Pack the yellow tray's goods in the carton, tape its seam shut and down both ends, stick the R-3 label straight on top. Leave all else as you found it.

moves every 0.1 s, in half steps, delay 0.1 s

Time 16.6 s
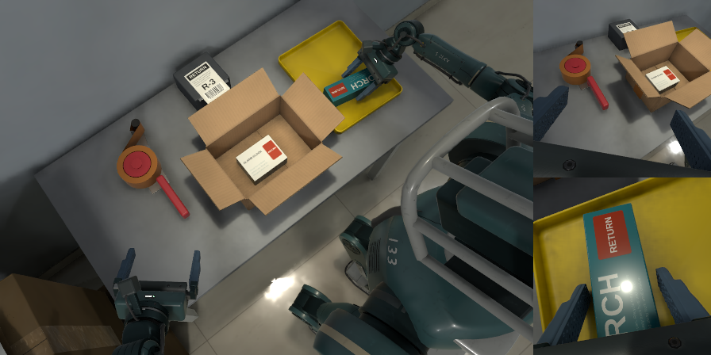C571 R558786415445579472454500589068e639732376 L450707285500555583600504498110e486725193

R500500500500500500497
hold
R502500500500500500497
hold
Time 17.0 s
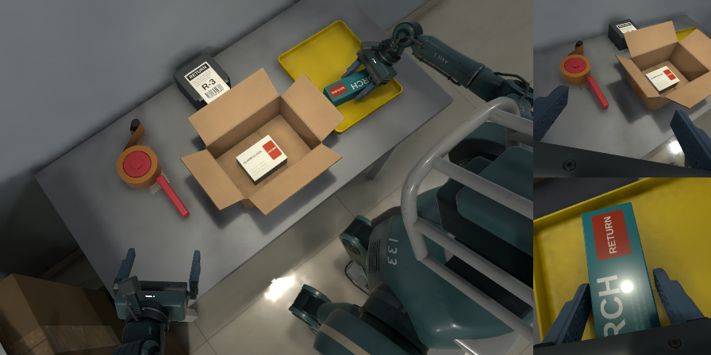C571 R558786415445579472454500589062e639732376 L450707285500555583600504498110e486725193

R500500500500500500497
hold
R500500500500500500497
hold
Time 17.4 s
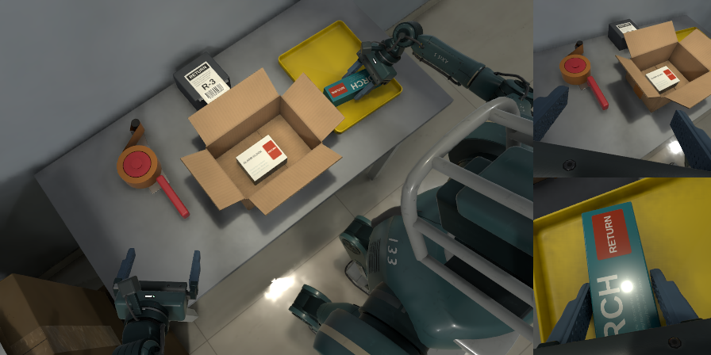C571 R558786415445579472454500589056e639732376 L450707285500555583600504498110e486725193

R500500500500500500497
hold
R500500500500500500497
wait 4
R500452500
